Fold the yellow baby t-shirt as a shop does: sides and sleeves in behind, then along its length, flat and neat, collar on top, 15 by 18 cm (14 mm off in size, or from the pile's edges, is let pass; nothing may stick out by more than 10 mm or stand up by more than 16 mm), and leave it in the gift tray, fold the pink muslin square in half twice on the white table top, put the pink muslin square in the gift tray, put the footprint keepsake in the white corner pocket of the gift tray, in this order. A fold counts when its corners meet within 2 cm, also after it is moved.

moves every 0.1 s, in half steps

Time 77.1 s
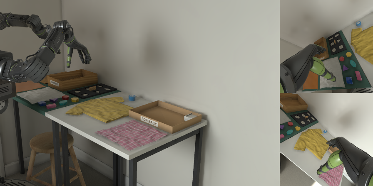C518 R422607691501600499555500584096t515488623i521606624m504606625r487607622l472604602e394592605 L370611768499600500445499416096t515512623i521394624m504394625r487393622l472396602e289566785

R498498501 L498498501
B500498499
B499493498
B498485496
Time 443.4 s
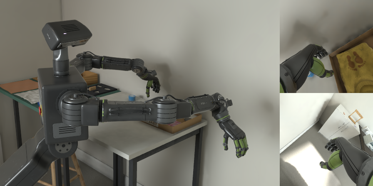C518 R605671585500600500576500435054t515513624i521581625m504581625r487582622l472584609e525616552 L521662743505599509434510425066t515494624i521413625m504412625r488412622l472410609e426611723

L455498545503496498500
L455498545
L455500545503498498500
L455500545503498498500
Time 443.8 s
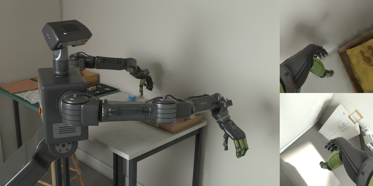C518 R605671585500600500576500435054t515513624i521581625m504581625r487582622l472584609e525616552 L511662754506599512436513424066t515494624i521413625m504412625r488412622l472410609e416612724

L456500544503496498500
L458500542
L461500540502498499500
L463498539503498498500
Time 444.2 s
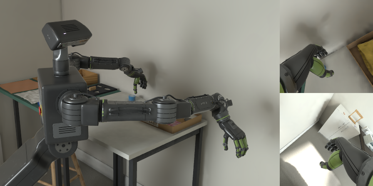C518 R605671585500600500576500435054t515513624i521581625m504581625r487582622l472584609e525616552 L502663763507599513437515423066t515494624i521413625m504412625r488412622l472410609e408613725

L464500537503498498500
L466504535503496501500
L470510535e486498500
L473514533502498499500e488496500
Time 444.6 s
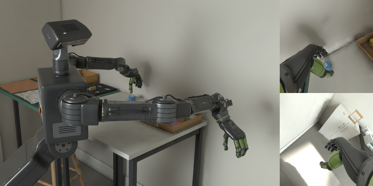C518 R605671585500600500576500435054t515513624i521581625m504581625r487582622l472584609e525615552 L496665772507599515439516422066t515494624i521413625m504412625r488412622l472410609e403613724

L474516530
L475518527502498499500
L478516525
L482514520500498500500
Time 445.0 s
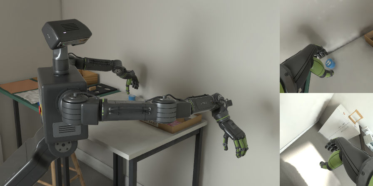C518 R604671585500600500576500435054t515513624i521581625m504581625r487582622l472584609e525615552 L491669778508599516440517422066t515494624i521413625m504412625r488412622l472410609e401613724

L484512519500498500500
L486510516502498499500
L491504508
hold
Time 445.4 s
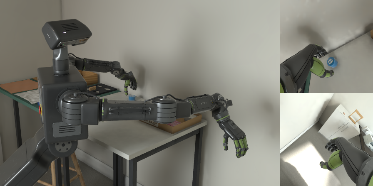C518 R605671585500600500576500435054t515513624i521581625m504581625r487582622l472584609e525615552 L489671781508598516441517421066t515494624i521413625m504412625r488412622l472410609e400614724

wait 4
L500496496
hold
L501496497
hold
hold
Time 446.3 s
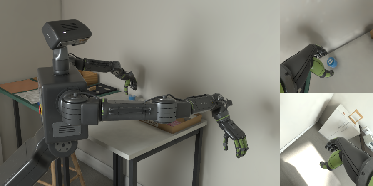C518 R605671585500600500576500435054t515513624i521581625m504581625r487582622l472584609e525615552 L489671781508598516441517421066t515494624i521413625m504412625r488412622l472410609e401614724

L500498500
L502502503
L504506507
L504506510
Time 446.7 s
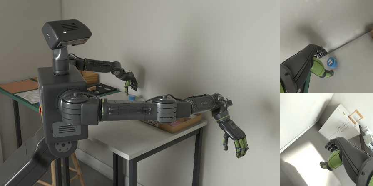C518 R604671585500600500576500435054t515513624i521581625m504581625r487582622l472584609e525615552 L490672782508598516441517421066t515494624i521413625m504412625r488412622l472410609e402614724

L504506510
L503510508
L504512507
L503512505
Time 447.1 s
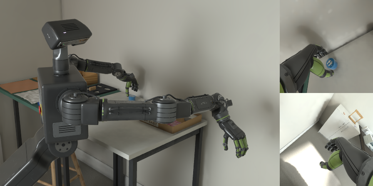C518 R604671585500600500576500435054t515513624i521581625m504581625r487582622l472584609e525615552 L491675785508598516441517421066t515494624i521413625m504412625r488412622l472410609e405615724

L502512503
L501512502
L500512500
L499514498
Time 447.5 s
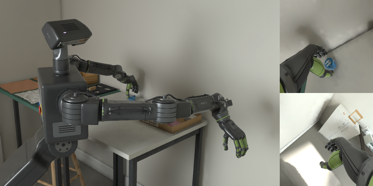C518 R605671585500600500576500435054t515513624i521581625m504581625r487582622l472584609e525615552 L491678786508598516441517421066t515494624i521413625m504412625r488412622l472410609e406616725

L499512498
L499510498
L498508497
L498506497
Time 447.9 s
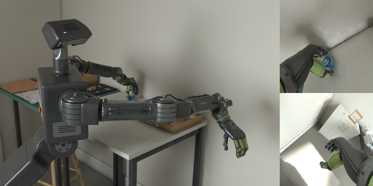C518 R605671585500600500576500435054t515513624i521581625m504581625r487582622l472584609e525615552 L491682786508598516441517421066t515494624i521413625m504412625r488412622l472410609e407617724

hold
hold
hold
Lt500488500i500511500m500512500r500512500l500511500
Li500512500
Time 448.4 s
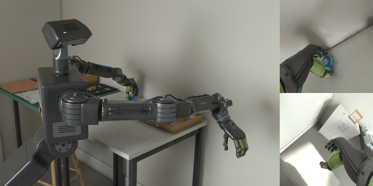C518 R605671585500600500576500435054t515513624i521581625m504581625r487582622l472584609e525615552 L491682786508598516441517421065t515493624i521413625m504413625r488413622l472411609e407617724

Lt500489500i500511500m500512500r500512500l500510499
Lt500491500r500505500
Lt500502500i500506500m500501500r500505500l500505500
Lt500498499i500503499m500501499r500504500l500505500
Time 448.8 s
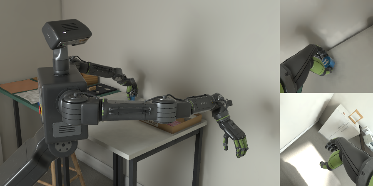C518 R605671585500600500576500435054t515513624i521581625m504581625r487582622l472584609e525615552 L491682786508598516441517421042t515482625i521425626m504425626r488426622l473424609e407617724

L499498498t501492498i500505499m500503499
Lt501484497i500505499m500504499r500502500
Lt501486498
Lt501486498i500508499m500506499r500503500l500503500
